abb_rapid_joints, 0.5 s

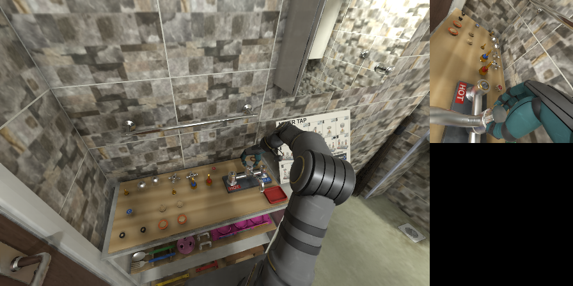R joints 49 30 21 87 30 65 -99, 485 -153 126, 0 0 -100, 57 82 0, 25, tips 12 21 104, 20 58 105, 5 59 105. Torso joints 425. Camera 22 135 668, 75 -21 -63, -27 -96 0
MoveAbsJ [49.1,30.0,20.8,87.3,29.8,65.0,-99.3], vmax, fine, tool0;
g_MoveTo 25.0;
Set_thumb [12.4,20.7,104.5];
Set_index [20.1,57.9,105.4];
Set_middle [4.7,58.7,104.8];
Set_torso [424.7];

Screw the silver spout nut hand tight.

MoveAbsJ [47.3,17.4,17.6,104.5,37.5,42.1,-78.7], vmax, fine, tool0;
g_MoveTo 10.0;
Set_thumb [14.9,39.4,99.2];
Set_index [18.3,47.2,102.4];
Set_middle [4.7,49.9,101.9];
